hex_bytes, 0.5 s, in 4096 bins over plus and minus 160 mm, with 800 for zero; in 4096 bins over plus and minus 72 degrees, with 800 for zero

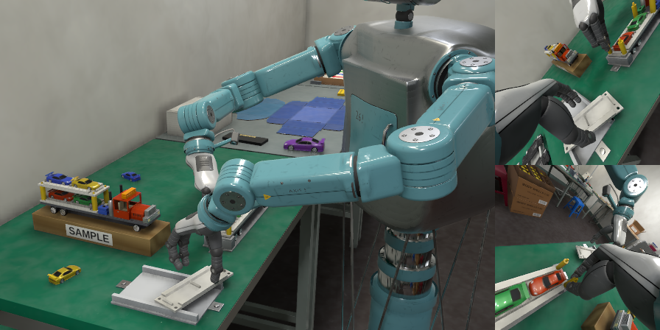R -76 526 1055, 1 100 -3, 16 -3 -99, 1, tips 16 34 124, 17 55 126, 6 45 63. L -87 534 868, 0 100 0, 79 0 -62, 64, tips 15 -7 124, 24 -87 125, 6 -87 125. Base. Camera 589, 0 36 93, 100 -1 0

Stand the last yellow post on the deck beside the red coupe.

7FA7F87FE800800800FFF7E778D8237EE86882D8008008007F67F7859800800800541800800800800800800800800800800800800
